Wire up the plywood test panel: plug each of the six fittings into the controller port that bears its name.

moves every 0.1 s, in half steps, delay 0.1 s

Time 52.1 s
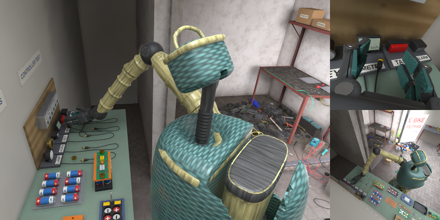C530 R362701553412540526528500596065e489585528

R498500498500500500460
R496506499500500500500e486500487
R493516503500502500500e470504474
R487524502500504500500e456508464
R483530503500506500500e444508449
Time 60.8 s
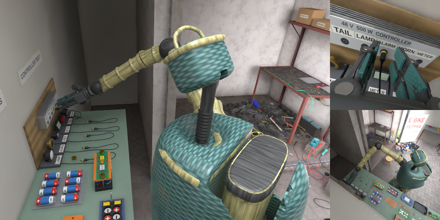C530 R360669546410540482481500598032e511583542

R583496537500500498533e570480518
R581514549e565496524
R575532558500502500500e554508526
R564544564500504500500e546522528
R553554566500506500500e538534529
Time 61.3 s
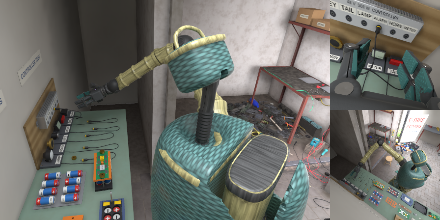C530 R381672559410540484482500598065e529580548

R543560567500508500500
R536566563500508500500
R527576556500506500500
R516584546500506500500
R503580529
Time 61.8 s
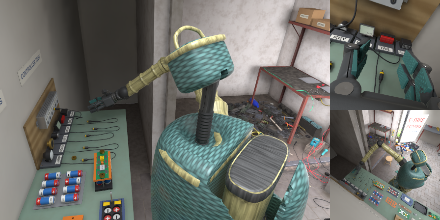C530 R391691576409540489488500599065e536593557

R495568515
R493548505
R494532499
R496514499500502500500
hold
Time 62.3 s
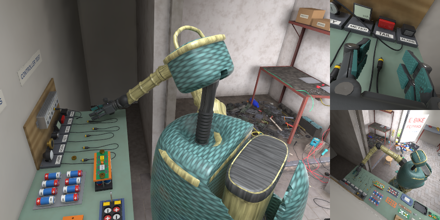C530 R390706579409540490489500599065e532606561

hold
R499498496
hold
R498500498500500500460
R494508499500500500460
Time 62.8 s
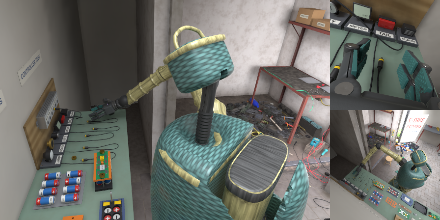C530 R390706579409540491490500599065e533607561

R490518500500500498460
R486526500500500498474
R484528499
R486522498
R490516498
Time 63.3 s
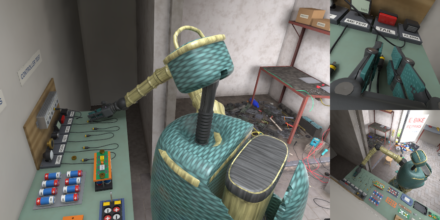C530 R387712579409540491490500599021e528611561

R494514497
R496512499e492510501
R498508500e494504499
Re496502499
R498504500
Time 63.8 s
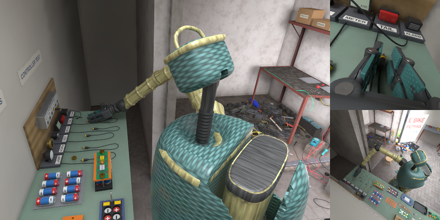C530 R385714579409540490490500599021e526613561

R496504499
R496504497502500500479
hold
R498504500
hold
R502504502
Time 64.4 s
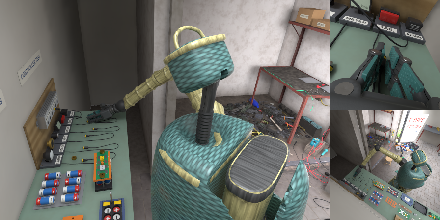C530 R385714579409540490489500599012e526613561

hold
hold
R502490502
R500472502
R498446498
R497426493
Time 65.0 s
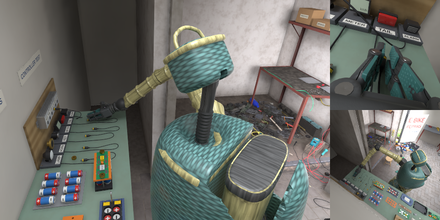C530 R385712579409540491490500599012e527612561

R497412481
R497408469e514426478
R501416449500498500500e518432479
R502426433500496500500e527448486
R502440419500494500500e533470496
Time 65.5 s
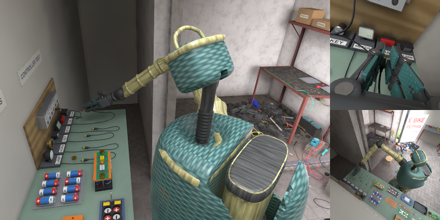C530 R385688570409540490489499599012e532595556

R504454411498494500500e534484502
R505464405498494500500e535500508
R503464403500494500500e517482495
R503466401500494500500e485444469
R497468402500494500500e466424453
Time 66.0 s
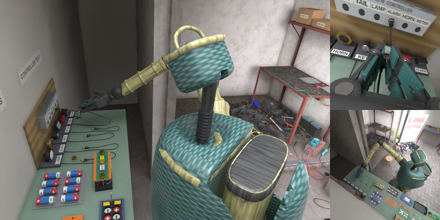C530 R386676546409540486484500599012e540590556

R480476409500494500500
R461486424
R447496446500498500500
R442504463500498500500
R453506479
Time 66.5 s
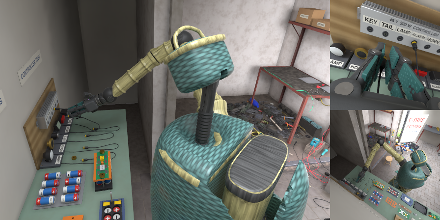C530 R377671525410540482481500598012e525574543

R469504490
R485500495
hold
hold
hold
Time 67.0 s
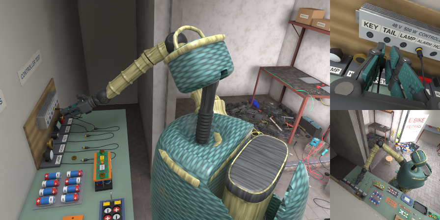C530 R371672523410540482480500598012e518575541

hold
hold
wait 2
R490498498
R476498496
R465500494
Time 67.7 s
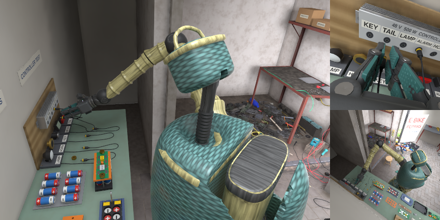C530 R370672523410540482480500598012e517575541

R458500495
R461498493
R468498494
R478498496
R484498497
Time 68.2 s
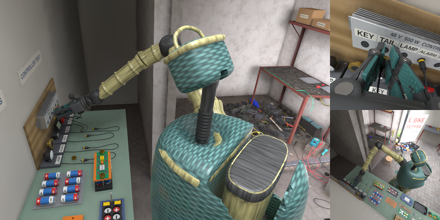C530 R361672521410540482480500598012e510579539

R487500496
R489500496
R491498494
R491498496
R491498496
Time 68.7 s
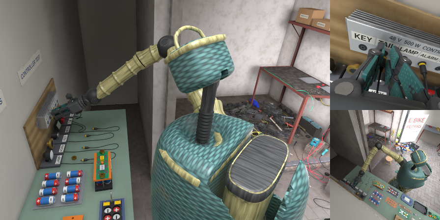C530 R358672521411541482481500598012e508579538

hold
hold
R499496496
R507494497
R509496497
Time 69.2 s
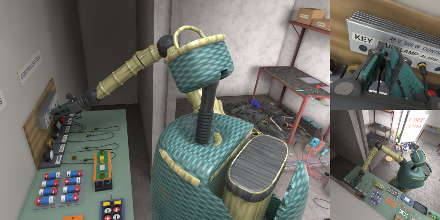C530 R358672521410540482481500598012e508579538

R506496499
R500498502
R492500499
R489500496
R489498496
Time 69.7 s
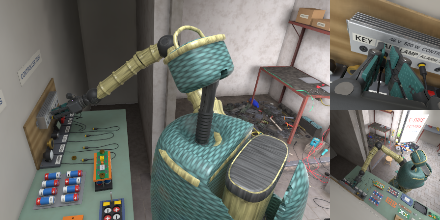C530 R358671521410540482480500598013e508579538

hold
R494498499
R494498497
R492498497
hold
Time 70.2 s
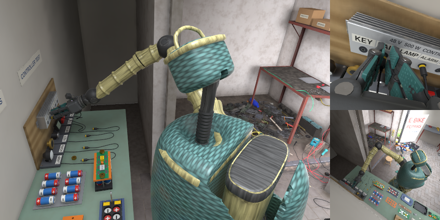C530 R358671521410541482481500598012e508579538

hold
hold
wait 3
R487498496499498504500
R478498496
R472498495499500506500
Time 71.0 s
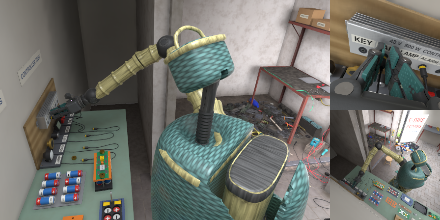C530 R357671520410541482480500598012e507579538

R472500495
R475498493
R474498495
R474498495
hold
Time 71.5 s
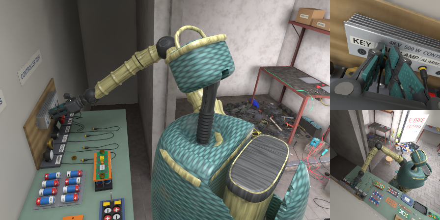C530 R356671520411541482480500598012e506580538

R475498493
R483498495
R491498496
R496498497
R502498498
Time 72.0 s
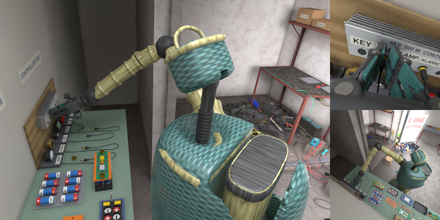C530 R356671520410540482481500598012e506579537

R504498501
hold
hold
R500498498500500502500
R498498498500500502520
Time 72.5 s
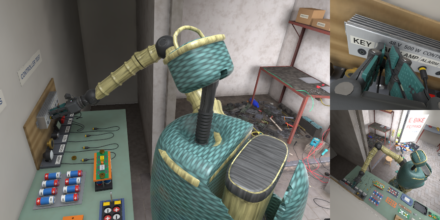C530 R356671520409538482480500598012e506580537

hold
hold
hold
R502500500e506508509
R516494503e518502511
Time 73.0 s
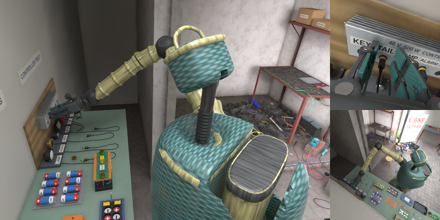C530 R356671520409538482480500598033e506580537

R533488508e533488510
R553480511e552482515
R572480519500500498500e573482525
R585490533e589494536
R591502547500500498532e599512546
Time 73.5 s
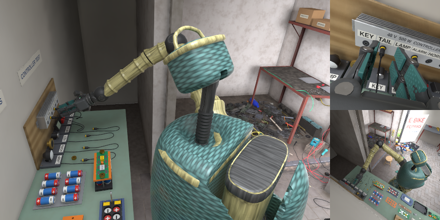C530 R370667524409538482481500598033e518576541

R588520556501500496500e598530552
R582532563e591542551
R575544568500504498500e581550547
R567552567e570552541
R561556568498504500500e561552535
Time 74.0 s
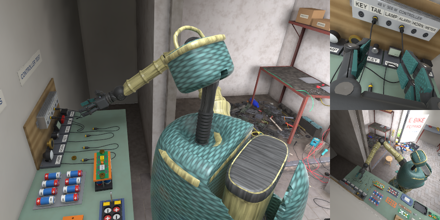C530 R393675541410540484483499599065e542584554

R557562567500506500500e552550529
R548570561500506500500e534548524
R538580551500504500500
R518582536
R503576519500502500500
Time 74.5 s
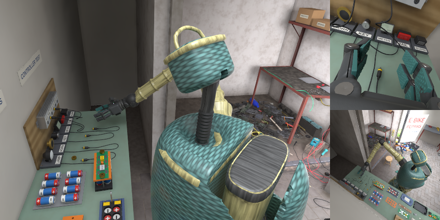C530 R406695558409540488487500599065e554597562

R495556505
R494536501
R496516499
hold
hold
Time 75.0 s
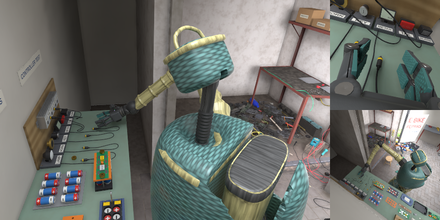C530 R405706560409539488487500599065e549606564

R498498498
hold
R494504497500500498460
R491514496500500498460
R486522498500502500460
R484526497500502500500
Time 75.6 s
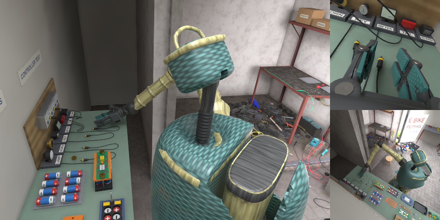C530 R403708559409540489488500599028e547606564

R484524497
R487520496
R492516497
R494512499
R496510499
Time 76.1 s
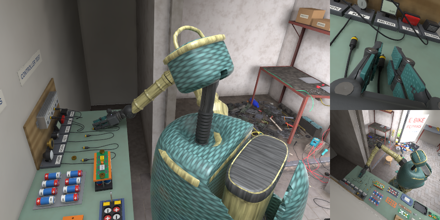C530 R400714559409540489488500599021e542610564

hold
hold
R498504498500500498479
hold
hold
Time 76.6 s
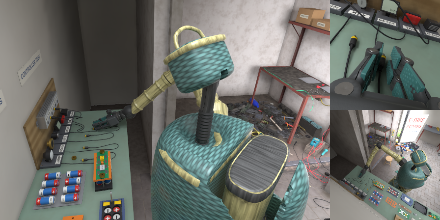C530 R399715558409540489488500599013e541610564

hold
R500502502
hold
hold
hold
R498488500
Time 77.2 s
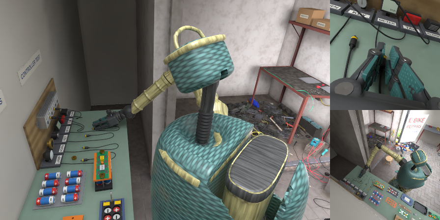C530 R399715558409541489488500599012e541610564

R494470499
R490444498
R488424498
R482412501
R474406508500498500500e507452485
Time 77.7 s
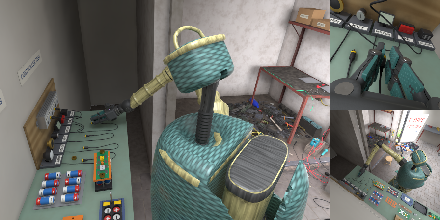C530 R397701559409541489488500599012e543604562

R466406518500496500500e483434473
R458412529500496500500e451416455
R447422537500494500500e425418444
R436432541500494500500e412436444
R424448539500496500500e407464449
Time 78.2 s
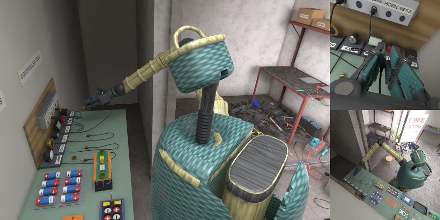C530 R386677566410541485483500599012e534585553

R416464530500496500500e408492459
R418482514e418510471
R427496501502500502500e432520480
R446504495
R465506494
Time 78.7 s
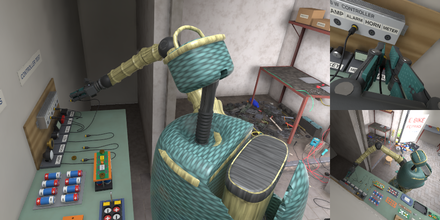C530 R365671571411541482480500598012e510582541

hold
R496502497
hold
hold
hold
R502500500
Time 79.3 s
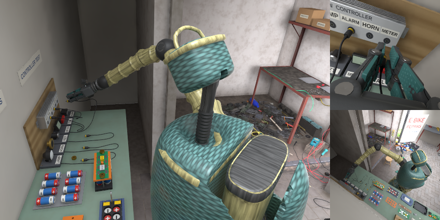C530 R361672570410540482480500598012e506584540

R504500503
R504500503
hold
hold
hold
R489498496
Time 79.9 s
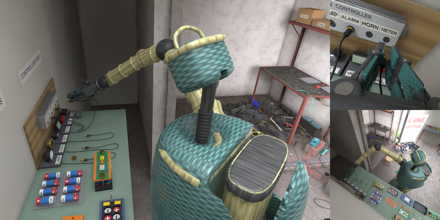C530 R362672571410540482480500598012e507584541

R475498493
R463498491
R457496488
R461496491
R469498492
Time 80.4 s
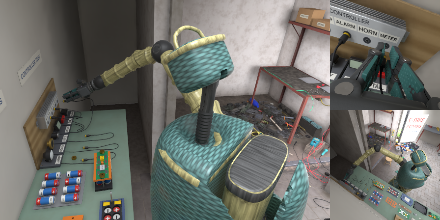C530 R355672569410540482480500598012e500586538

R478500496
R484500497
R488498498
R487498494500500502500
hold
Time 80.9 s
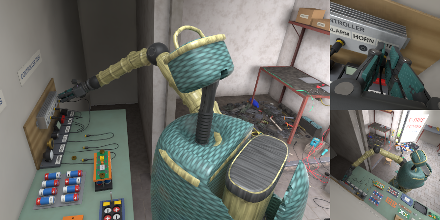C530 R349672568410541482480500598012e495588535

hold
hold
R489498494
R483498493
R477498492
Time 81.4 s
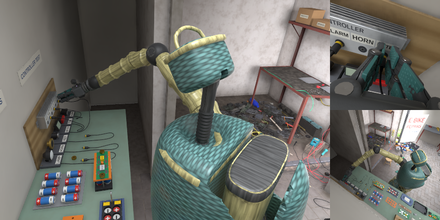C530 R348672568410541482481500598012e495588535

R477498492
R475498492
R471500491499500504500
R471500491
hold
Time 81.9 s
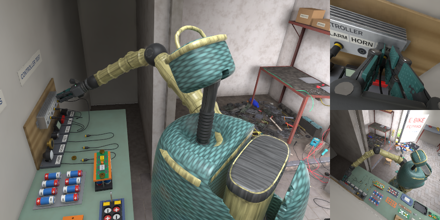C530 R347671568411542482481501598012e492588533

R473502491
hold
hold
R481502493
R489502494
R497502495
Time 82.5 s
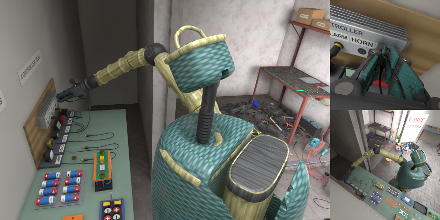C530 R347671568411542482481500598012e492588533

R501500496
R502500498
hold
R501500496
R502500498
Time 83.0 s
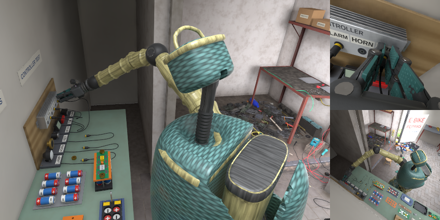C530 R347671568410540482481500598012e495589535

hold
R500500498
R498500498500500500520
R498500498
hold
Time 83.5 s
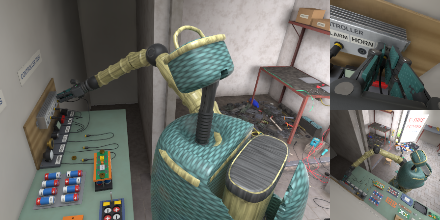C530 R347671568410539482481500598017e495589536

hold
R502498498
R514494502
R532488506
R554480504
